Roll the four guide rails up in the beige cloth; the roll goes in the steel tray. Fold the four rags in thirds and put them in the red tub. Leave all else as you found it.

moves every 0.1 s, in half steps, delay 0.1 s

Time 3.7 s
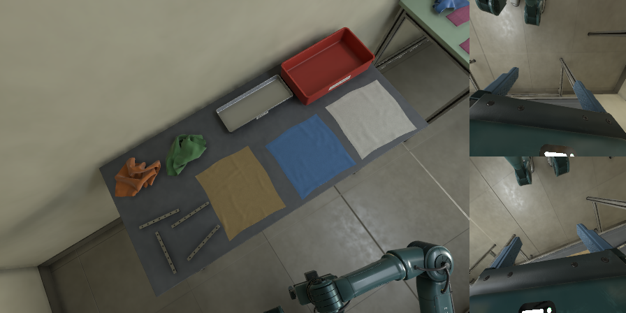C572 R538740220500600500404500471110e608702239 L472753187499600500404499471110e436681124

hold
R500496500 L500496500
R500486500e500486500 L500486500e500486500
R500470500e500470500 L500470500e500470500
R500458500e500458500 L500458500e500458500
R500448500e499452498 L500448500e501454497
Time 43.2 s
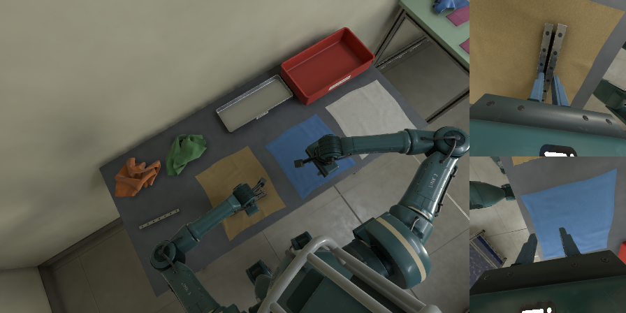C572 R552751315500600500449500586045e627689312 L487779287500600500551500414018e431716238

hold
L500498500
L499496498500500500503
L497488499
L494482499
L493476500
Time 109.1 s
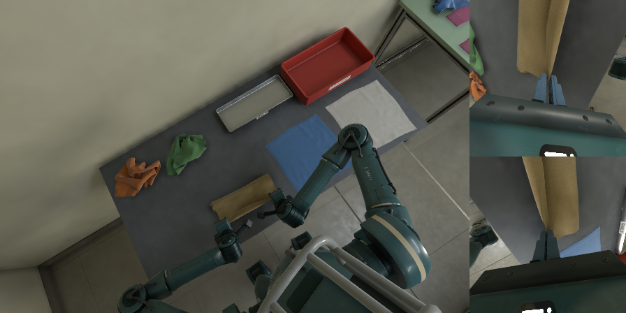C572 R515775292480589541460455580002e574705323 L465774267480589541540546421007e413711208

R501530497 L502530499501500502500
R502522499501500502500 L499524498
R502514499 L501516497
R500508500 L502508499
hold
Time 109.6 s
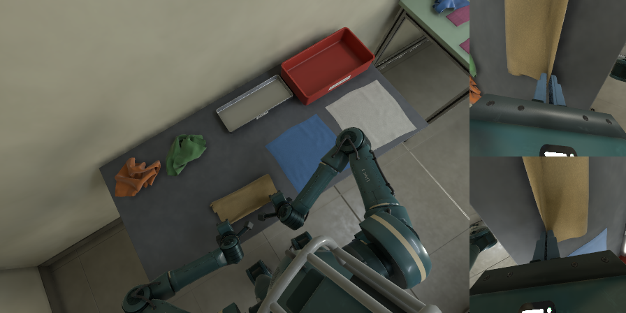C572 R515781292479588542461453579002e574709322 L466780266479588542540547421007e414715207

R500500500 L500500500
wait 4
R502500499499500498500 L501500497499500498500
R502500496496500498500 L501500494496500498500
R503500493493500497500 L503500493493500497500
R504500491493500497500 L505500492492500495500
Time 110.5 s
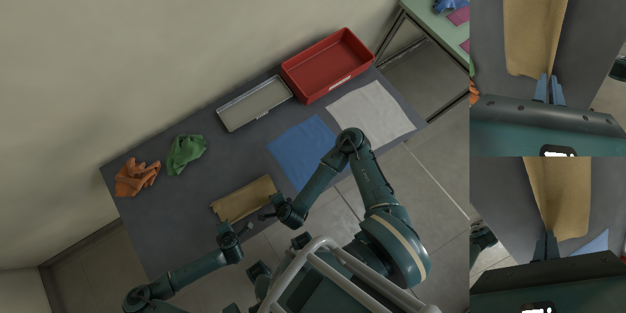C572 R515781291480589541460455580002e574710322 L466780266480589541540545420007e414715207

R505500490492500495500 L504502491491500496500
R505502490492500495500 L502502492492500498500
R505502492493500497500 L503500493493500497500
R502500496494500499500 L502500496
R501500497 L501500497
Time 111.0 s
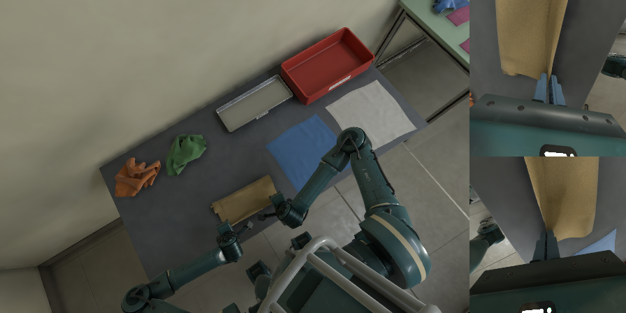C572 R516781289483592535459461582002e575709322 L467780264483592534541538418007e414714207

hold
hold
hold
R502500499499500498510 L501500497497500499505
R502500496499500498514 L501500497496500498509
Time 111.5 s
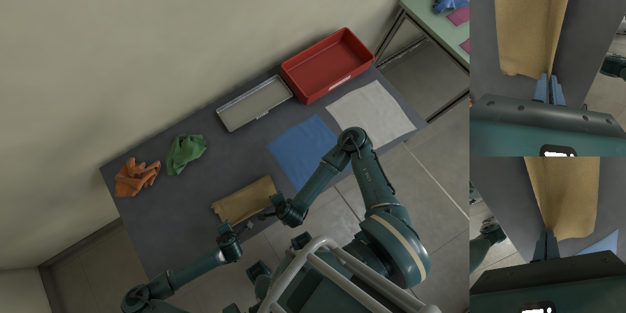C572 R516781289483593533459463583002e575709322 L467780264483593534542538417007e414714207

R502500496496500498500 L502500496496500498500
R503500493493500497503 L503500493494500499500
R504500491493500497500 L505500490493502497500
R506500487492500495500 L507500489492502495503
R510500482490500495500 L508500483490500495500
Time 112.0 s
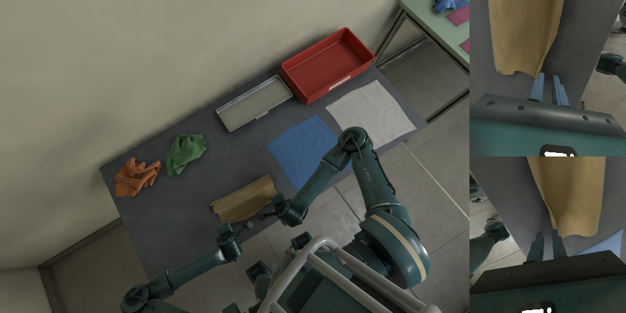C572 R517781287485594530458467584017e575709323 L468780262485594530542533416016e414714207

R512500481487500494503e504492502 L509500480487500494500
R511500479486500492500 L511500479484500493500
R509500480486500492500 L509502480484500493503
R507502481484500493500 L508502483486500492500
R507500484485500495507 L508498486487500494505
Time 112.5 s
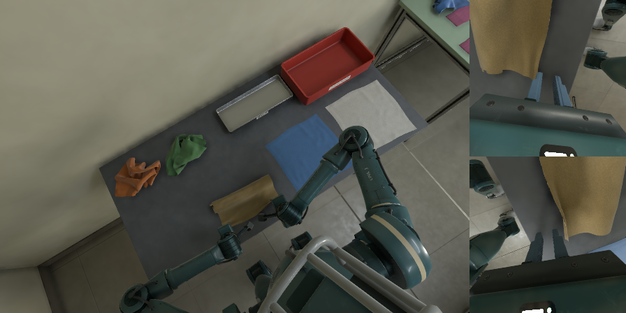C572 R520781282491598519456479587020e576708323 L470780257491598518543520412022e413713208

R504492488487500494500 L505490490489500493500
R502480492488500496504 L505482492490500492504
R500468496487500498500 L504470495491500489500
R501462494487500501507 L505462497491500489507
R496464498488500503500 L504462502494500490500e493476500
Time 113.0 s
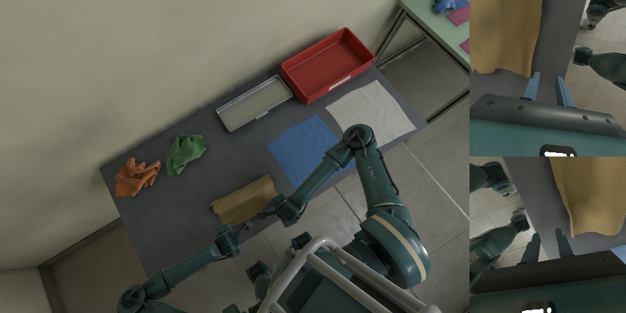C572 R521778279495600506456492589031e578706324 L472777254499600508545508411031e412710207

R490468504490498506509 L499468510498500489509e493476497
R478468521489498509500 L495470529501500486500
R466468537488500512509 L488470550502500485509
R458474550490500513500 L485474568504500483500
R455478556491500515506 L484478573507500484506
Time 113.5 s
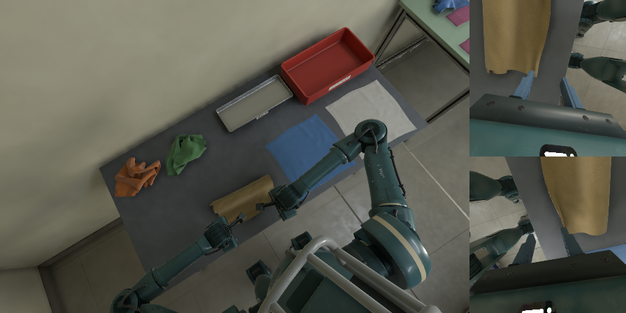C572 R516769283489599496455499589056e585701325 L471768260510599507545501411056e411705207

R455486553492500514500e515486502 L486486569507500484500
R458494547491500512504 L490496560506500487504
R461502543493500511500 L491504557505500490500
R462508542495500510504 L492508556505500490504
R463510539496500512500 L494510555505500490500
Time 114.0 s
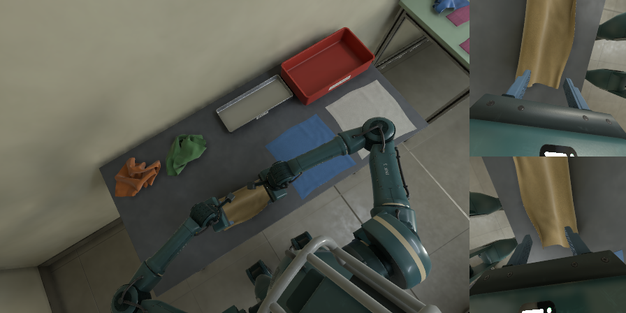C572 R505766296477597488455501589066e588699325 L468765277523597511545500411066e412705211

R467512534495500510504 L494512548506500491504
R475510525497500507500 L497510537505500492500
R483506518499500506500 L499508524
R491502508 L500504512502500499500
hold
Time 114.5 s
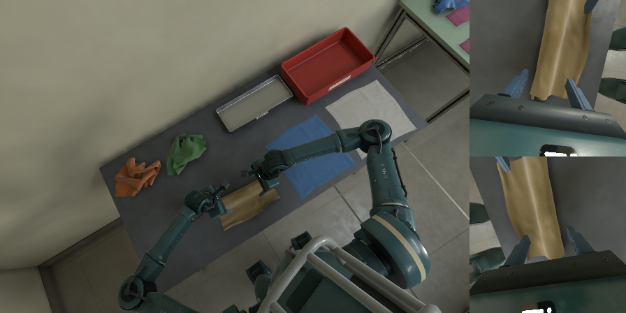C572 R498768304470594484455500589074e586702325 L467767289531594515545499411074e414708216

hold
hold
R501510502 L500508500
R501518502 L500518500
R500526500 L500526500
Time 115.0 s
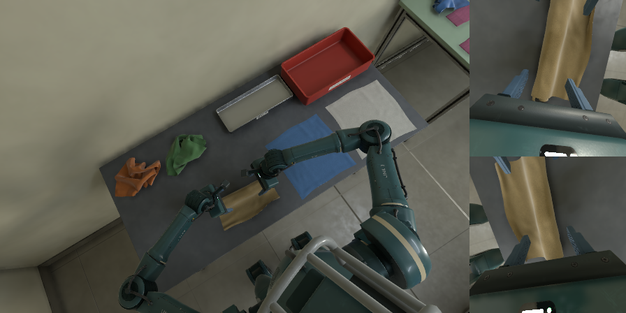C572 R497770304470594485455500589074e587702325 L467768289530594515545500411074e414708216

R499530498500500500497 L500530500500500500497
R500534500 L500532500
R500532500 L500532500
R500530500 L500532500
R500528500 L502528499
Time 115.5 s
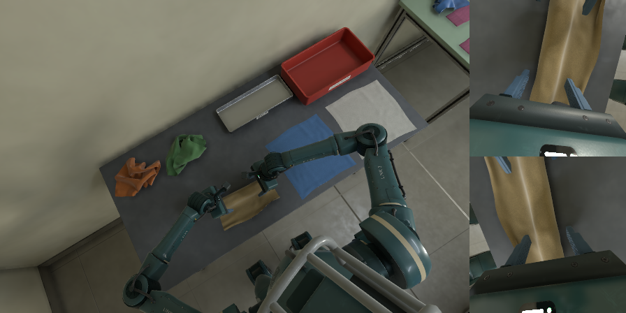C572 R497778304470594484455500589071e586706324 L467777289530594515545500411071e415711216

R500522500 L502520499
R500514500 L500514500
R500506500
L500502500
L500500500
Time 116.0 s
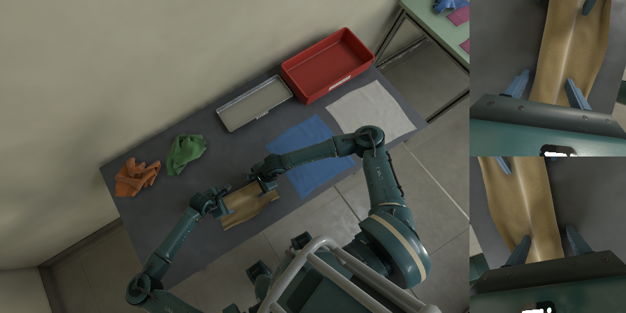C572 R497782304470594484455500589071e585708323 L467781289530594515545500411071e416714216

R500500500500502500488 L500500500500500500488
hold
R500500500500500500500
L500500500
hold
R500500500500500500489 L500500500500500500488
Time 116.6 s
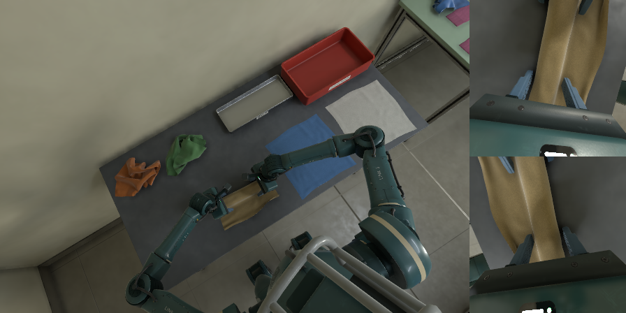C572 R497782304470594485455500590059e585709323 L467781289530594515545500411059e416714216

hold
hold
hold
hold
hold
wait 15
